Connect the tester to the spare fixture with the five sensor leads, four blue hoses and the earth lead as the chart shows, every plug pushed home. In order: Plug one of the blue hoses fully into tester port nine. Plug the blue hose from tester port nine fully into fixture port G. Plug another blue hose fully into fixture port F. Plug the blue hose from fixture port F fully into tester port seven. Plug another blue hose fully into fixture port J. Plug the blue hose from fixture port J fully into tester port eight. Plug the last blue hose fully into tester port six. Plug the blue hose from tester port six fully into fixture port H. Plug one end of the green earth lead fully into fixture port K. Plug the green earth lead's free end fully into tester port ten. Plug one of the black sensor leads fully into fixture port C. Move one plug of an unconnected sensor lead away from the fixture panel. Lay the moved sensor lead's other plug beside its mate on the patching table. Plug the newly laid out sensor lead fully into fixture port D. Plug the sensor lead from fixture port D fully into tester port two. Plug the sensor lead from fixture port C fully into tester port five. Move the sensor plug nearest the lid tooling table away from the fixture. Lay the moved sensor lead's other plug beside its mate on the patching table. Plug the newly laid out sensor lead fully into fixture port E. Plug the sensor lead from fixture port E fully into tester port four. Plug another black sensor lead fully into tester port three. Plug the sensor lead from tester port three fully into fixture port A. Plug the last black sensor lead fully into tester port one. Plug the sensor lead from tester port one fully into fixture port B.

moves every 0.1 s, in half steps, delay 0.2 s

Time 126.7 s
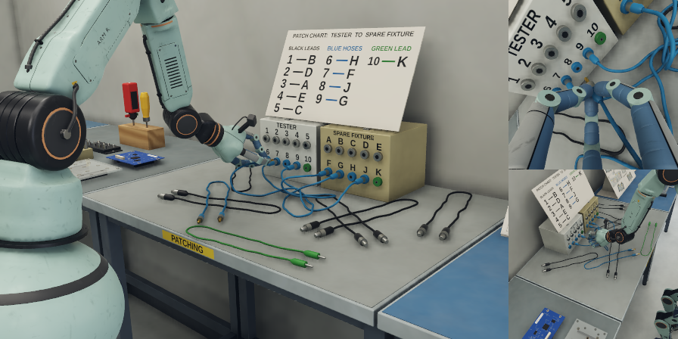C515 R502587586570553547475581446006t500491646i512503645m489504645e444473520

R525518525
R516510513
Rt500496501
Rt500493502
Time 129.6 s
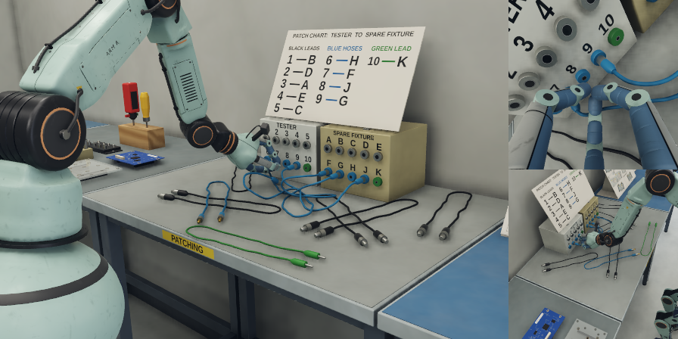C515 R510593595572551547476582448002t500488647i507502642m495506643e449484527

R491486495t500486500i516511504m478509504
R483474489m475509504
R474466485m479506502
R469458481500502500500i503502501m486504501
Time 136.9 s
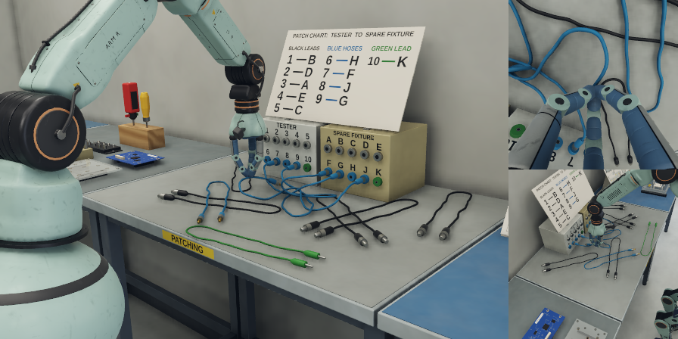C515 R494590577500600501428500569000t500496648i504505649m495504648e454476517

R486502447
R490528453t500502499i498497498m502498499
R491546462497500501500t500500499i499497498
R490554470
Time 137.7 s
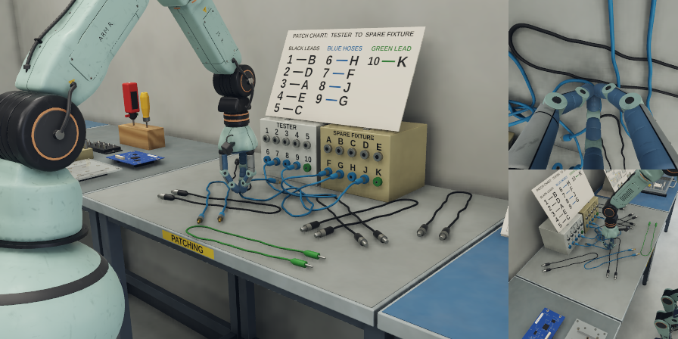C515 R488597560500600501428500569000t500493648i507505649m493504649e452470511

Rt500535472
hold
hold
hold
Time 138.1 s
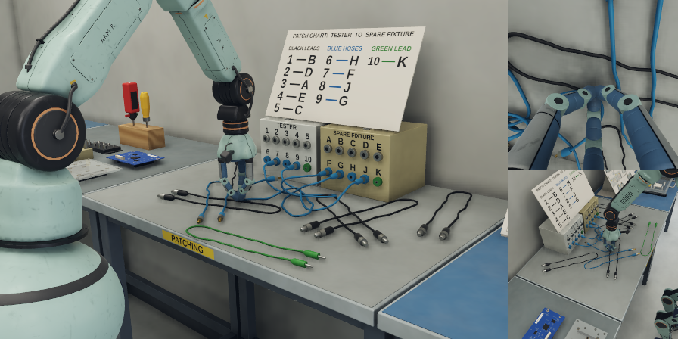C515 R487600559500600500427500569000t500497647i504505648m495504648e453471512

hold
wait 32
R498490499t500532475i462476459m537478461
R498476499t500515488i478485479m521487480
R500460500t500491498i503500495m497500496
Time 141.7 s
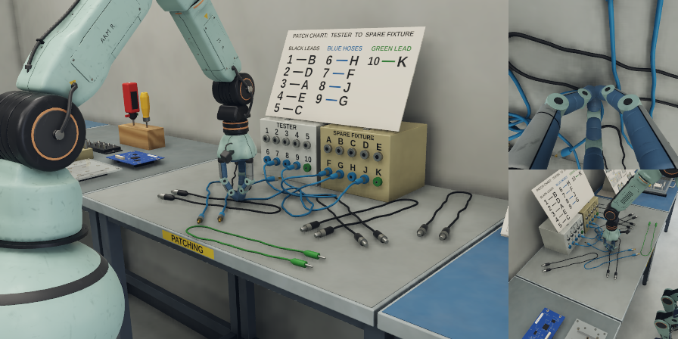C515 R487600559500600500427500569000t500496647i504505648m495504648e453471512

R501448503t500482499i515507498m486507499
R504440512t500483501
R508440523
R513448533i506503501
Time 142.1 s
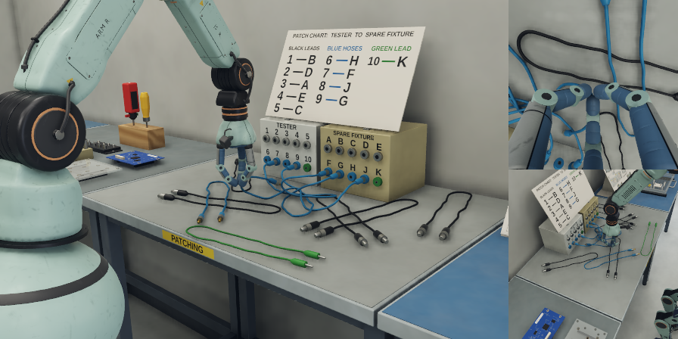C515 R487590559500600500428500569011t500485646i511507645m488506645e450467509

R517458543t500499500
R523472550
R529480552
R530494544
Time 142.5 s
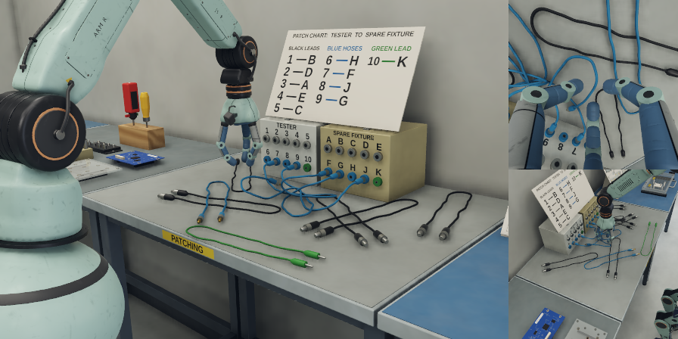C515 R491579567500600500428500569029t500477647i519511646m481511646e449466508

R529506535
R518508520
hold
hold
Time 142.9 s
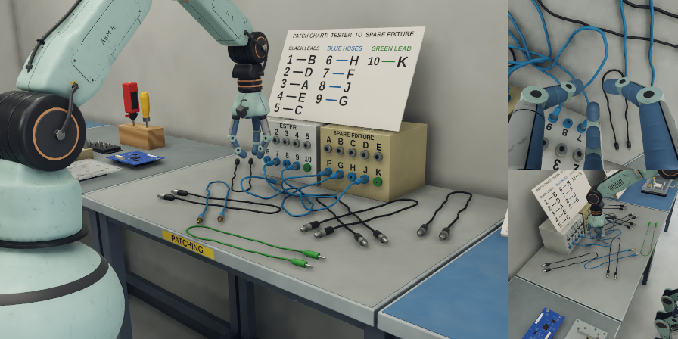C515 R497579576500600500428500569029t500477647i520511646m480511647e453472514

R501500498
hold
hold
R500512504t500504499i497498499m504498499
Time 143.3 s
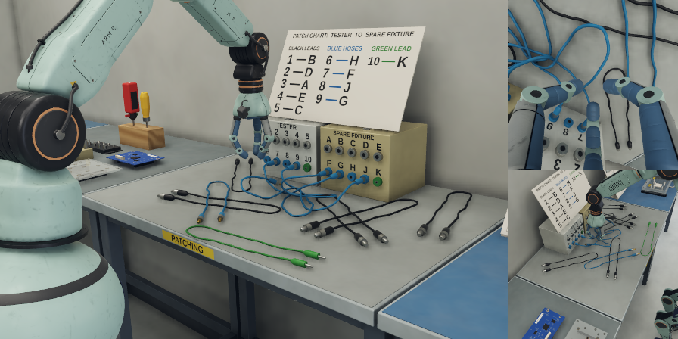C515 R497579576500600500428500569029t500477647i520511646m480511647e453473514

R501526509t500514494i484491492m517490492
R500540511t500505498i494497498m506497498
R500548511t500514494i483490491m517490490
R501548509t500498502i502501502m499501502
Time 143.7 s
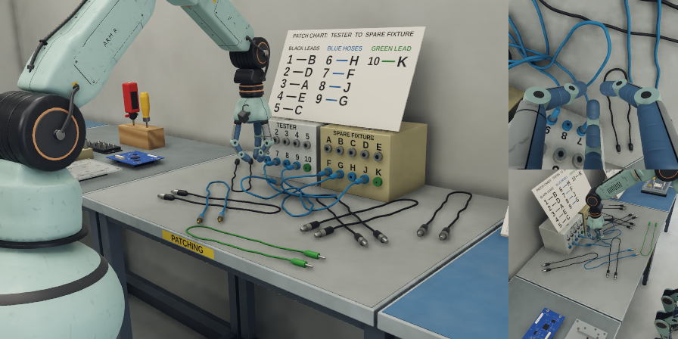C515 R497583577500600500428500569011t500486644i512507643m489506643e454475515

R500546506t500494504i507504505m492505505
R499536504
R500524500
R500512500t500498500
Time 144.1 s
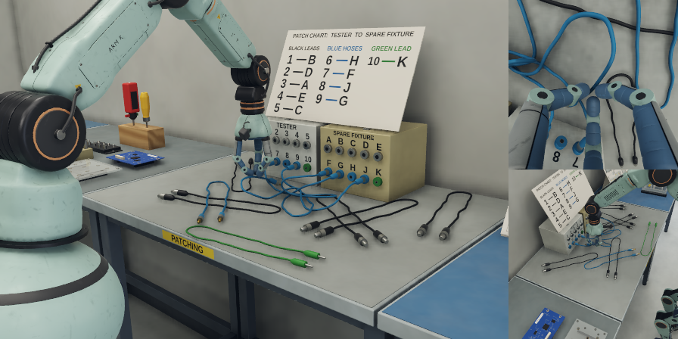C515 R497593579500600500428500569013t500484646i512507645m488507645e456480520

hold
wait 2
Rt500504500i495497500m505497500
hold
Rt500504500
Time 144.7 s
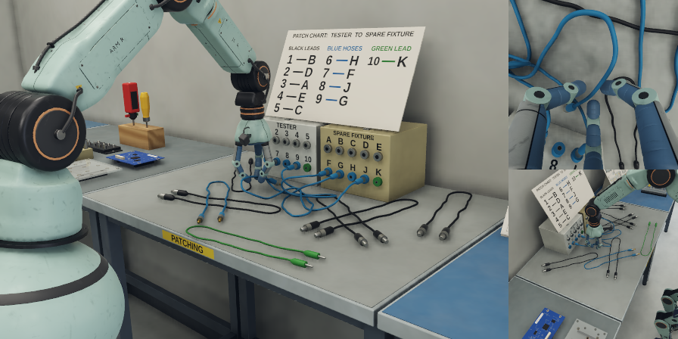C515 R497595579500600500428500569022t500481646i516509647m484510647e457482521

Rt500504500i495497499m505497499
Rt500504500i495497499m505497499
Rt500504500i495497500m505497500
Rt500505500i496498500m504497500
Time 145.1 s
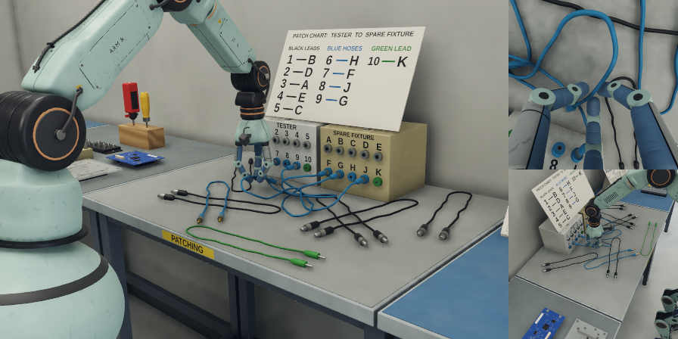C515 R497595579500600500428500569011t500486646i511506647m489507647e457482521

Rt500505500i496497500m505497500
Rt500506500i495497500m506496499
Rt500507499i494496499m507495498
Rt500502499i493496499m504497498
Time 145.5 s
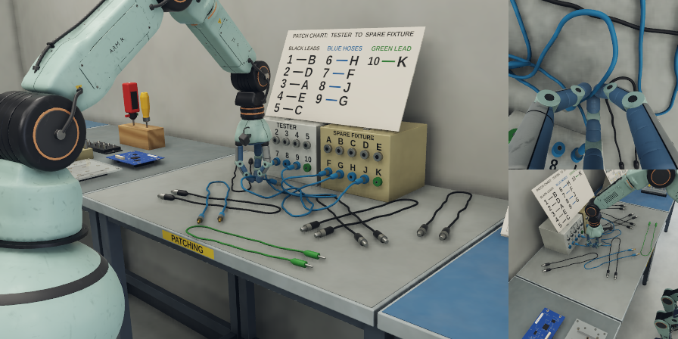C515 R497595579500600500428500569004t500489648i508505648m491505648e457482521

Rt500517491i481489487m521488486
Rt500529481i467481470m535479470
Rt500537472i460476454m543475454
Rm539476457
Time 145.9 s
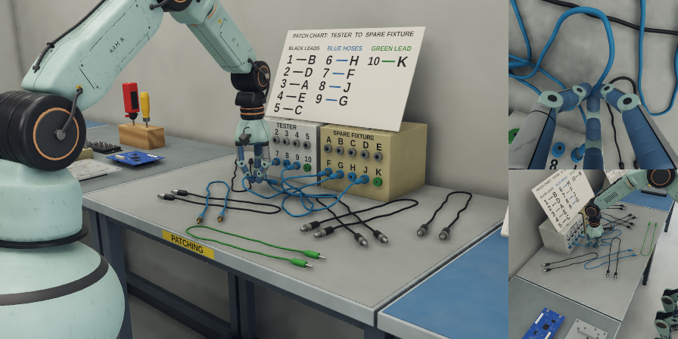C515 R497595579500600500428500569001t500490648i505503649m492505649e457482521

hold
Ri461476456
hold
hold
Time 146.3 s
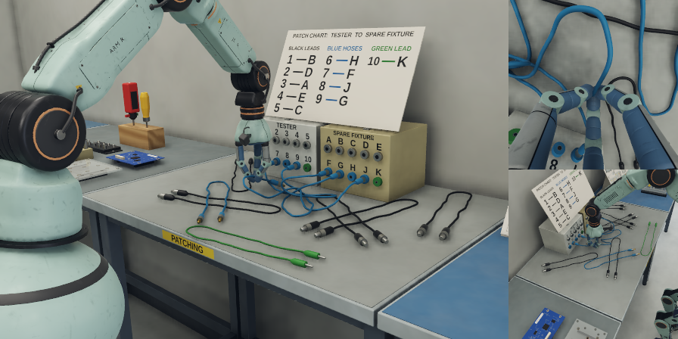C515 R497595579500600500428500569000t500493647i504504648m496502647e457482521

hold
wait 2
R496480494
R492460486503500499500
R486460475
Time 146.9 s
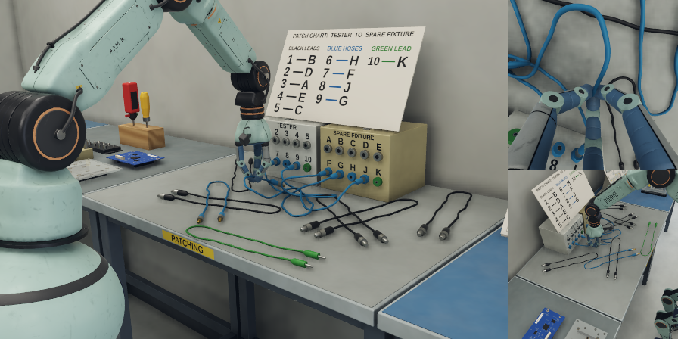C515 R497595579500600500428500569000t500493647i505503648m496502647e457482521

R481470467503500499500
R478484462
R475496458
R475506458
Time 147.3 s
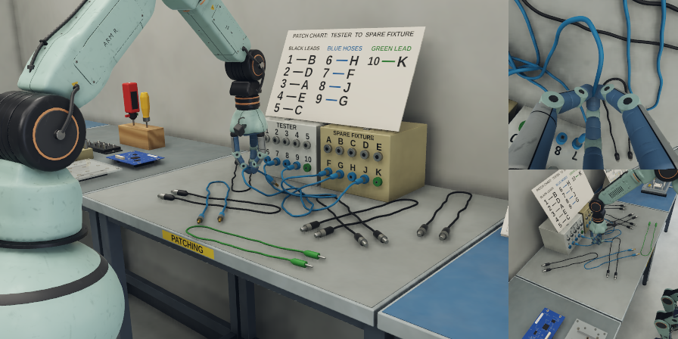C515 R494587574501600502427499569000t500493647i505503648m496502647e453474515

R478514457497500501500
R482522459
R485526462495500502500
R489528468
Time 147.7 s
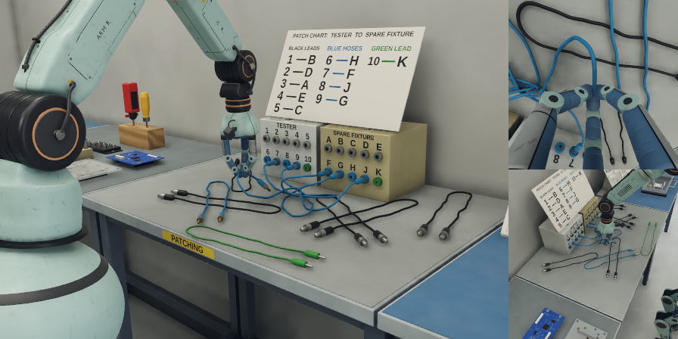C515 R489588565501600502427499569000t500493647i505503648m496502647e450468510

R493526474
R496516483
hold
hold
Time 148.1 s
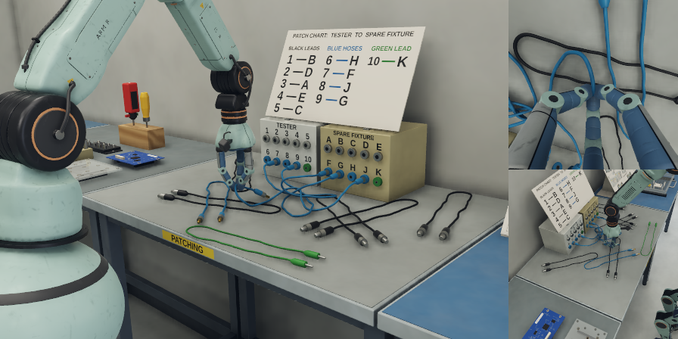C515 R487594558500600500427500569000t500493647i505503648m496502647e451468509

hold
R500512500
R498522499
R497524497
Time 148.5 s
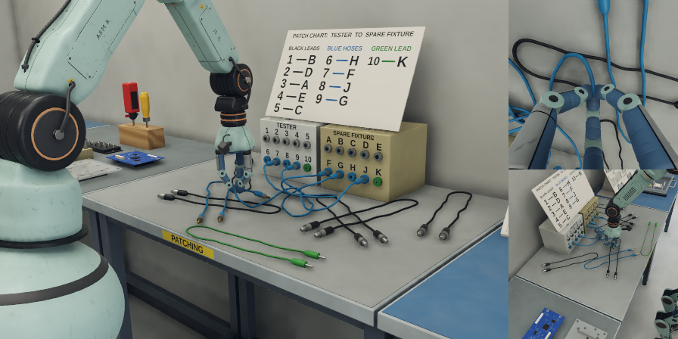C515 R486595557500600500427500569000t500493647i505503648m496502647e451468509

R497520497
R499514497
hold
hold
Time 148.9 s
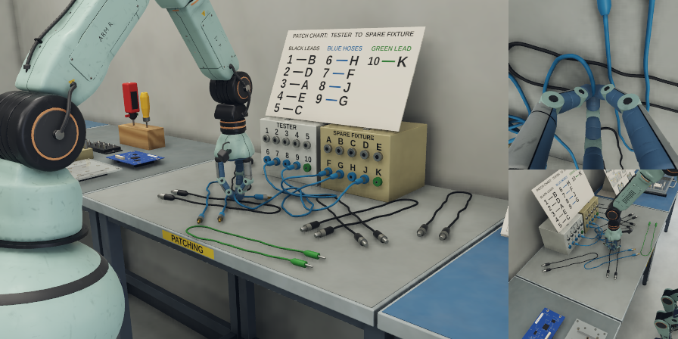C515 R486599556500600500427500569000t500493647i505503648m496502647e452470511

hold
Rt500530478i464479462m535480464
Rt500512490i482489483m517490484
Rt500490498i508504496m492505497
Rt500482500i517510499m482511500
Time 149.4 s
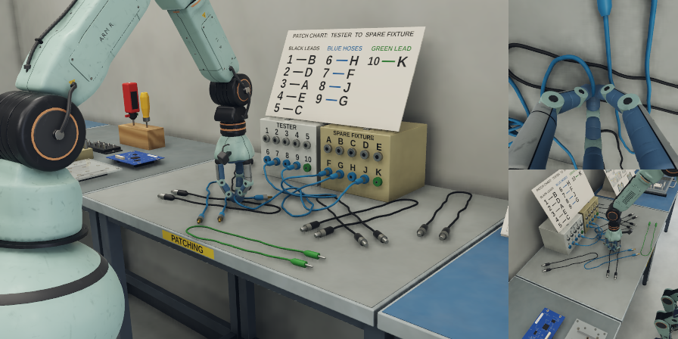C515 R486600556500600500427500569000t500492647i505503648m496502647e453470511

Rt500480502i519512500m479513502
Ri513508502m484509502
Rt500497500m494503501
hold
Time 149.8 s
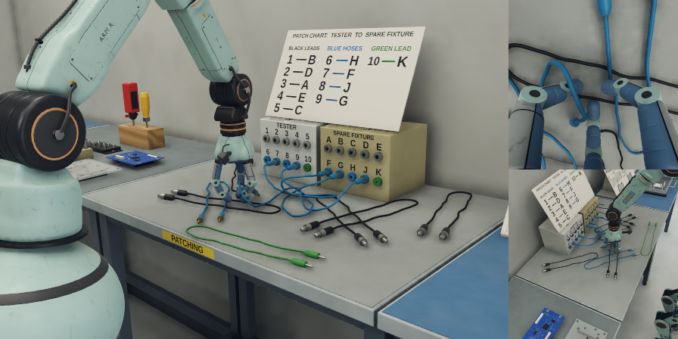C515 R486600556500600500427500569032t500475647i520512646m480512646e453470511

Rm501499501
Rm501499500
hold
hold
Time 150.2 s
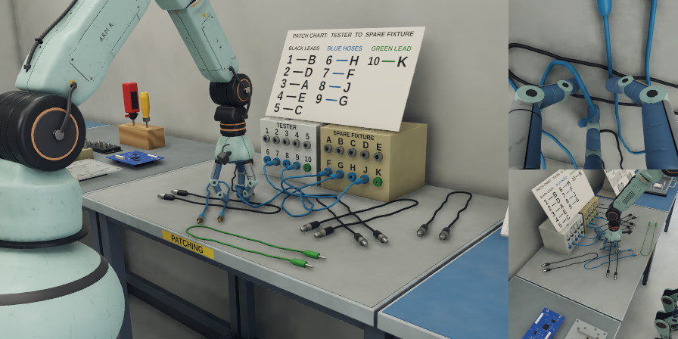C515 R486600556500600500427500569037t500474646i523513646m477513647e453470511

hold
R500498500
R500492500
R500484500
R498472499499498497500
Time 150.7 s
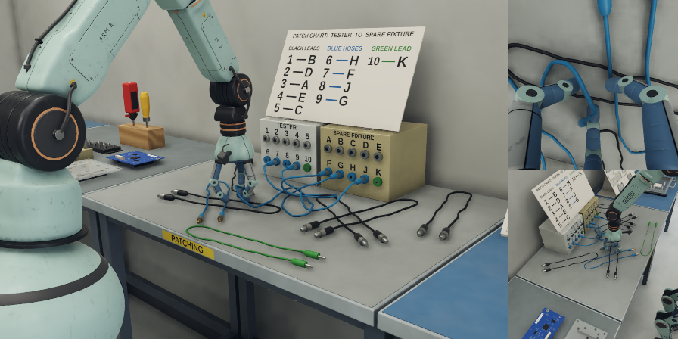C515 R486600556500600500427500569036t500474646i523513646m477513647e452470511

R497462501496492494500
R497466501487480484500
R496480500477464472500
R495490502472454461500
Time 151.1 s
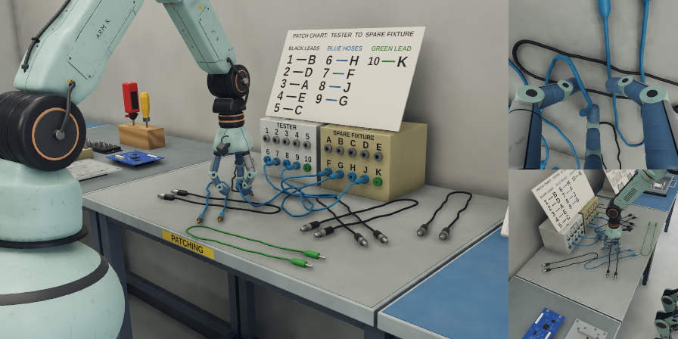C515 R486594556502600499426503567036t500474646i523513646m477513647e450467509

R495494502474452458500
R496494500476450456500
R496496500478448457500
R494496500482448459500
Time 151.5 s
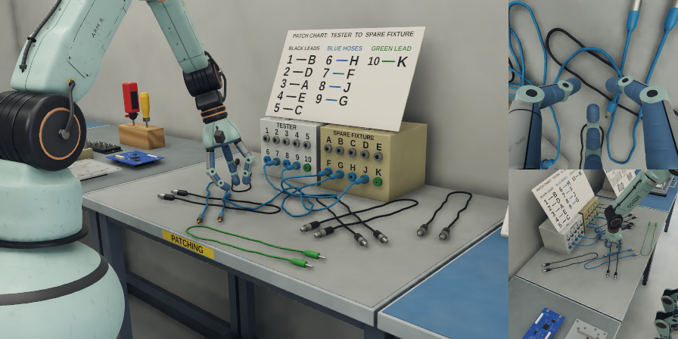C515 R486591556530594486414533538036t500474646i523513646m477513647e442466512

R494496498487448461500
R496496499492448465500
R497496497496448471500
R497496497501450477500
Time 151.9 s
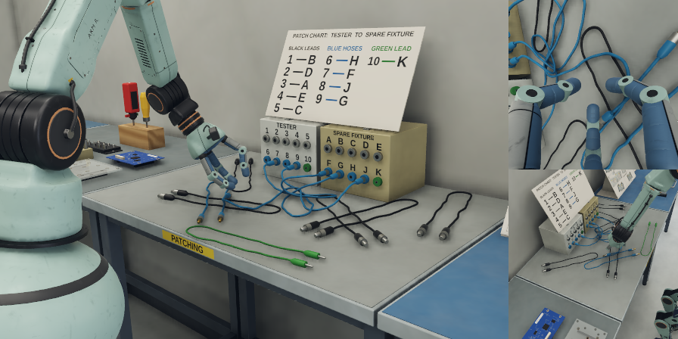C515 R486589556562578493421562498036t500474646i523513646m477513647e436466515

R498496495505452481500
R495498496510456487500
R495500496511458494500
R497504497511464498500
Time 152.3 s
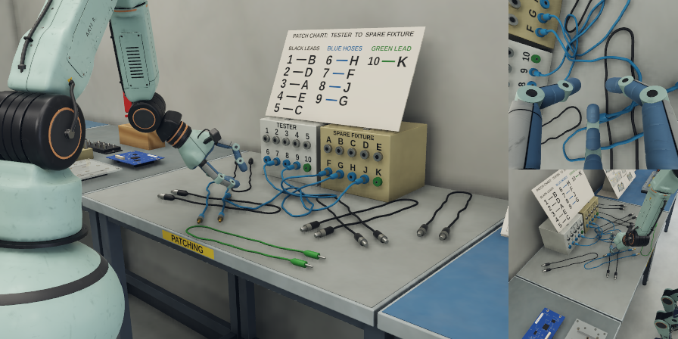C515 R485588556573565519440575472036t500474646i523513646m477513647e435465514

R502510501512472502500
R503510503509482504500
R503506503
R502502501502498501500
